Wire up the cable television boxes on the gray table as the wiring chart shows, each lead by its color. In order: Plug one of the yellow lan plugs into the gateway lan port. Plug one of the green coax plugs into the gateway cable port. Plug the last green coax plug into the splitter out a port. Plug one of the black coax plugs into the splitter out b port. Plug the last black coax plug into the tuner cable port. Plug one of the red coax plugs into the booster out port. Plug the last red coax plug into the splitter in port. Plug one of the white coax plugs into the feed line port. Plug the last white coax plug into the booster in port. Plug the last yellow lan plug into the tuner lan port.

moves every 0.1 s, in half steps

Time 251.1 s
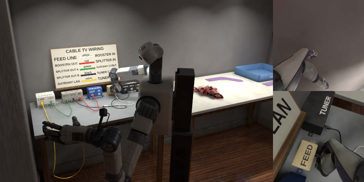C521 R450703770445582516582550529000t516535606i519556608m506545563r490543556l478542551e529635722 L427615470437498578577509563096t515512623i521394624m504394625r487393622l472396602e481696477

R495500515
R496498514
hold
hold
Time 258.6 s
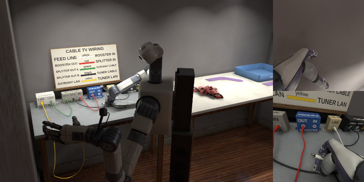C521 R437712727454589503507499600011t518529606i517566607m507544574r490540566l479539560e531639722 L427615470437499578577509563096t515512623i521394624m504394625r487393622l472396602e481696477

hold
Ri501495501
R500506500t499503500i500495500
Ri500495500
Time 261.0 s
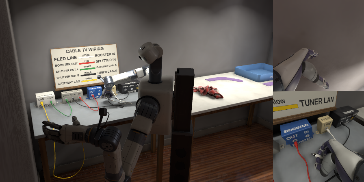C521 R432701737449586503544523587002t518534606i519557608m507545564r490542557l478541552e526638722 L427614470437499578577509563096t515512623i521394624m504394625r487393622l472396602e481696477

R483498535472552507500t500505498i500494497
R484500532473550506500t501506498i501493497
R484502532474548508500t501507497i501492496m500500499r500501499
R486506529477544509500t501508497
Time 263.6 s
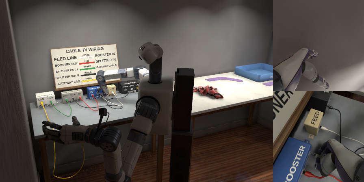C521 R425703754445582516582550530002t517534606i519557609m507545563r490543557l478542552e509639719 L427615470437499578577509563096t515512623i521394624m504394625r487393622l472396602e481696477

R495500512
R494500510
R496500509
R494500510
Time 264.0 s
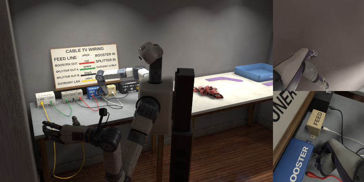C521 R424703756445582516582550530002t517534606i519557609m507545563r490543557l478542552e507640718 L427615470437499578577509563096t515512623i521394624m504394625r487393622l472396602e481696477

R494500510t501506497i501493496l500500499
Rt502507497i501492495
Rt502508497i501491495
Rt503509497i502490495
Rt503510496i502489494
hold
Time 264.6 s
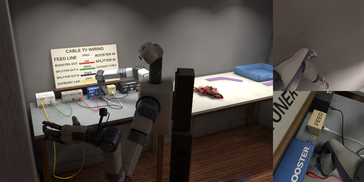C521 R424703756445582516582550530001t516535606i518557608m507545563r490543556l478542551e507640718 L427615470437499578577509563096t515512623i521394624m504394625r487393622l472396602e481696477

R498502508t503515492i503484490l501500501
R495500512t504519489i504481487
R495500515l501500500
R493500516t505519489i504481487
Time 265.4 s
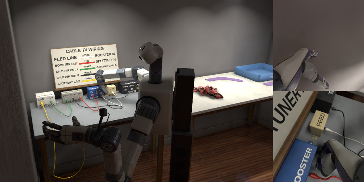C521 R423703758445582516582549530000t514536605i518557608m507545563r490543556l478542551e505640718 L427615470437498578577509563096t515512623i521394624m504394625r487393622l472396602e481696477

R496500516
R496500516
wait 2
R500500504
R504500495
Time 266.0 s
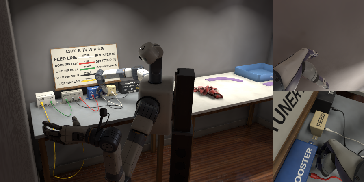C521 R423703758445582516582549530000t514536605i518557608m507545563r490543556l478542551e505640718 L427615470437498578577509563096t515512623i521394624m504394625r487393622l472396602e481696477

R505502493
R505500493
R503500494t504518490i504483489r500500499
Rt503520488i504482488
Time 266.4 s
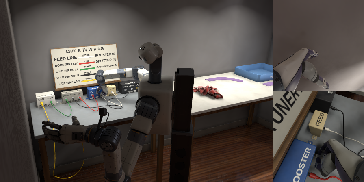C521 R423703757444581516581550530000t517535606i519556608m507545563r490543556l478542551e507640718 L427615471437499578577509563096t515512623i521394624m504394625r487393622l472396602e480696477

hold
hold
Rt502511494i502490494
Rt501500500i500499500
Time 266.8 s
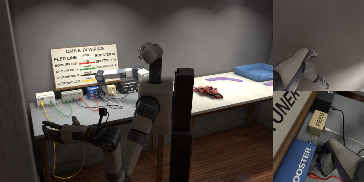C521 R423703757444582516582550530001t516535606i519556608m507545563r490543556l478542551e506640718 L427615470437499578577509563096t515512623i521394624m504394625r487393622l472396602e481696477

Rt500498500i499502500
Rt500496501i499504500
Rt500492500i499510499m500499503r500499502l500499501
Rt500491500i499510499m500500506r500497503l501497503
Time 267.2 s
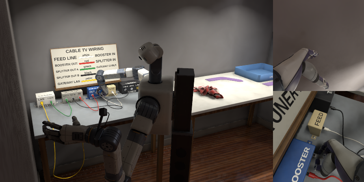C521 R424703756444582516582550530010t517528607i518563608m507544564r490542557l478541551e507640718 L427615470437499578577509563096t515512623i521394624m504394625r487393622l472396602e481696477

Rt500497499i499506499m500500506r500498506l500499504
Rt501501500i500501500m500500506r500499504l500499503
Rt501503500m500499505r500500503l500499506
R502498499m500499504r500500502
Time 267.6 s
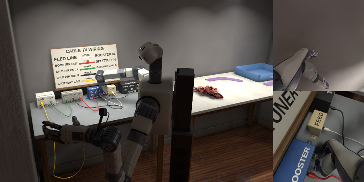C521 R424703756444582516582550530013t517527607i517566608m507544571r490541561l478540556e507640718 L427615470437499578577509563096t515512623i521394624m504394625r487393622l472396602e481696477

R505492497m500500503r500500502
R510482494r500500502
R521466488r500500502
R532450479r500500502
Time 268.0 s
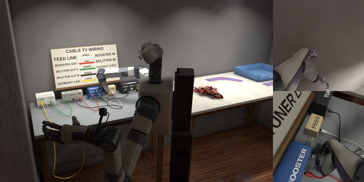C521 R427698755444582516582550530012t518528607i517566608m507544574r490541564l478539559e510639719 L427615470437499578577509563096t515512623i521394624m504394625r487393622l472396602e481696477

R534446471r500500502
R531454466
R523466468
R517478477
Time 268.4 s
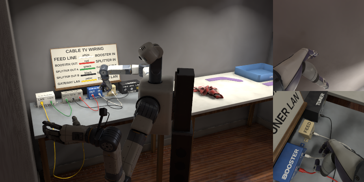C521 R433689748444581516582550530012t518528607i517566608m507544574r490540566l478539559e518636721 L427615470437499578577509563096t515512623i521394624m504394625r487393622l472396602e481696477

R509486488
hold
hold
hold
hold
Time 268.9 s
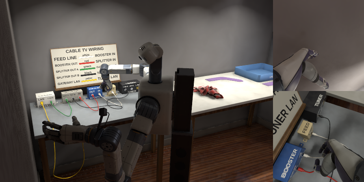C521 R433688747444582516582550530012t518528607i517566608m507544574r490540566l478539559e520635721 L427615470437499578577509563096t515512623i521394624m504394625r487393622l472396602e481696477

R502500499
Rt500497504i499504506
R500500500t500487514i497516515
Rt501475517i497530516
Rt500467512i499533508
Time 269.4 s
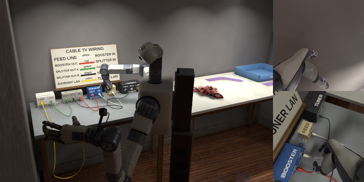C521 R434688747444582516582550530032t518516620i514583623m507544574r490540566l478539559e520635721 L427615470437499578577509563096t515512623i521394624m504394625r487393622l472396602e481696477

Rt500472504i501522501
Rt498484500i501510499
Rt497493499
hold
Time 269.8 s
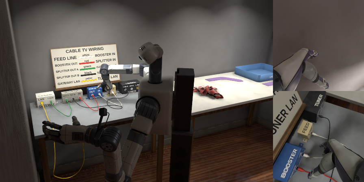C521 R434688747444582516582550530070t516489623i515605624m507544574r490540566l478539559e520635721 L427615470437499578577509563096t515512623i521394624m504394625r487393622l472396602e481696477

R499500498t499509501i500495501
R495502484t500511501i500488501
R490502467t500514501i500488501
R483504443503500498500t500512500
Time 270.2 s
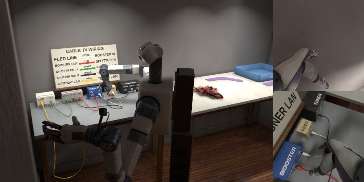C521 R433689744444582516582550530054t516499624i515592626m507544574r490540566l478539559e519636721 L427614470437499578577509563096t515512623i521394624m504394625r487393622l472396602e481696477

R477506421506498494500t500512500i500492499
R470508400509496492500t500513500i500490500
R467508390513496490500t500512500i500490500e438502485
R465510384513496490500t500511500i500488500e425500478
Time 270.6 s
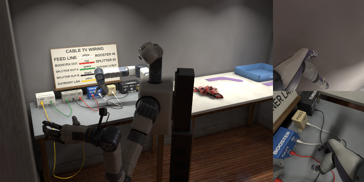C521 R427690724448583521583543535034t515514625i515582626m507544574r490540566l478539559e509637719 L427614470437499578577509563096t515512623i521394624m504394625r487393622l472396602e481696477

R465508384513496490500t500509500i500489500e420502472
R467510383515494489500t500508500i500488500e413504465
R465508384515494489500t500508500i500494500e408496456
R465510384513496490500t500503500i500494500e401476444 Le498500501
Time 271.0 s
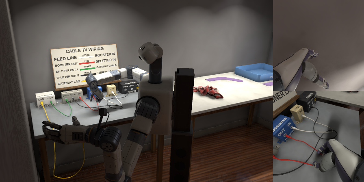C521 R420692700453584528585533542017t515524625i515569626m507544574r490540566l478539559e491637712 L427615470437499578577509563096t515512623i521394624m504394625r487393622l472396602e481696477

R464510382513496490500t500504500e395454429 Le498498501
R465510384514494488500t500503499i500494499e396440415
R465510384514494488500t500511497i501488496m500500497r500500498l501501498e397442398
R465512386515494489500t500501500i499500500m499500500r500500501l501500500e406450385
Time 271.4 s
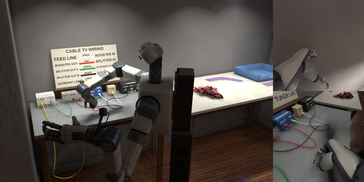C521 R413694676459584535585522548008t515530624i516562625m507544574r490540565l479539559e469626695 L427615470437499578577509563096t515512623i521394624m504394625r487393622l472396602e480696478

R465514386515494489500i500503501r500500501l500500501e415468376
R465514391515496489500e427498378
R466516397514496488500m500500501e440512380
R471518413512494489500e454510388
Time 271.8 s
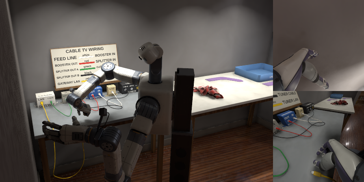C521 R406697654465583543585509552010t515529624i516564625m506544574r490540566l478539560e453623669 L427614470437499578577509563096t515512623i521394624m504394625r487393622l472396602e480696477

R473518430509494492500e468512405
R479516452507496496500e481518435
R486514471505498497500e489518458
R493506488e493514481
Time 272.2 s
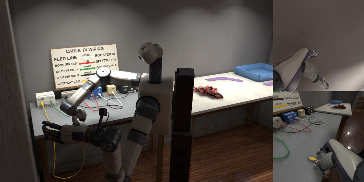C521 R401700642467582547584502555010t515529624i516564626m506544575r490540566l478539560e448626653 L427615470437499578577509563096t515512623i521394624m504394625r487393622l472396602e480696477

Re498506497
hold
hold
R500502500
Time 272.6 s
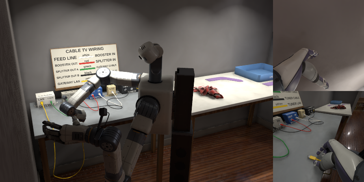C521 R401701642467582547583502555010t515529624i516564626m506544575r490540566l478539560e448627653 L427615470437499578577509563096t515512623i521394624m504394625r487393622l472396602e480696478

hold
R500502500
R500508504
R499518510
R496528516
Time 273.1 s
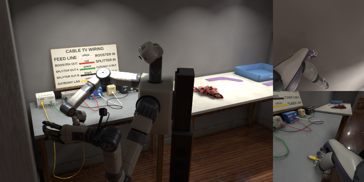C521 R401703643467582547583502555010t515529624i516564626m506544575r490540566l478539560e448628653 L427615470437499578577509563096t515512623i521394624m504394625r487393622l472396602e480696478

R492532518
R493526516
R494518510
R496508505
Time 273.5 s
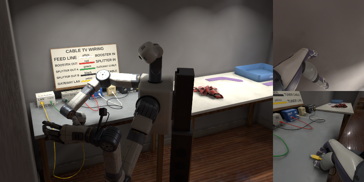C521 R399708646467582547584502555010t515529624i516564625m506544575r490540566l478539560e448632653 L427614470437499578577509563096t515512623i521394624m504394625r487393622l472396602e480696478

R497506502500498500500i499501500
Rt499499500i499502500
hold
R498506501500500500500i499502500
Rt500505500i500497500
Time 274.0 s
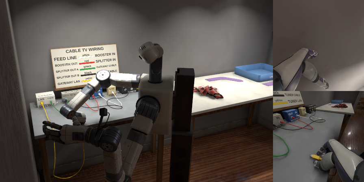C521 R399708646467582547583501555010t515529624i515565625m506544575r490540566l478539560e448632653 L427615470437499578577509563096t515512623i521394624m504394625r487393622l472396602e480696478

hold
hold
Rt499505500i500496500
Rt499504500i500496500
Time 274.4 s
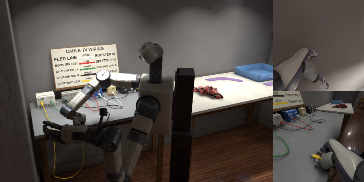C521 R399708646467582547583501555004t516534625i516562626m506544574r490540566l478539560e448632653 L427614470437499578577509563096t515512623i521394624m504394625r487393622l472396602e480696478

Rt499504500i500495500
R498508501t499505500i500494500
Rt499503499i500496499
Rt500508497i501491497m500500498r500500498l501500498
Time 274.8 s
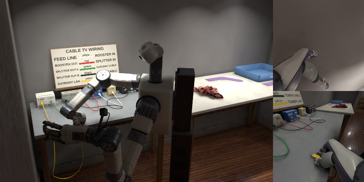C521 R400707646467582548583501555002t515536625i515561626m506544574r490540566l478539560e448632653 L427614470437499578577509563096t515512623i521394624m504394625r487393622l472396602e480696478

Rt501513495i502487495m500500497r500500497l501500497
Rt501514495i502485495
Rt501515495m500500497r500500497l501500497
Rt501514495m500500497r500500497
Rm500500497l501500498
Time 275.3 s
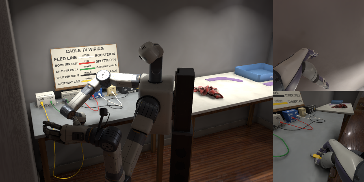C521 R400708646467582548583501555000t516537624i516560626m506544570r490540562l479539556e448632653 L427614470437499578577509563096t515512623i521394624m504394625r487393622l472396602e480696478

Rm500500497r500500497l500500498
R498504501
R501492506m500500497r499500497l500500498
R509476516
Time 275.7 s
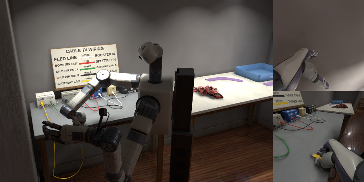C521 R400707647467582547583501555000t516537624i515560626m506544567r490540559l479539553e448631654 L427615470437499578577509563096t515512623i521394624m504394625r487393622l472396602e480696478

R524456537499500503500t501511496i502487495m500500497r500501498l500501498
R538444554497500506500t500507498i501491497m500500497r500501498
R552446574493502511500i501492497l500501499
R562454587489502518500t500509497i501492497r500501499l500501500
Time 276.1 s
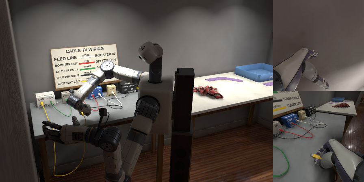C521 R408696659462581545583509555001t515536624i516560625m506544564r490541557l479540552e454621669 L427615470437499578577509563096t515512623i521394624m504394625r487393622l472396602e480696478

R568462595489502520500t501508498i501493498r500502499l500501500
R573468594488502523500t501507498i501494498l500501500
R579476593486504524500m500500501r499501500
R581482592486504524500i501493498r499500501l500500501e620482609
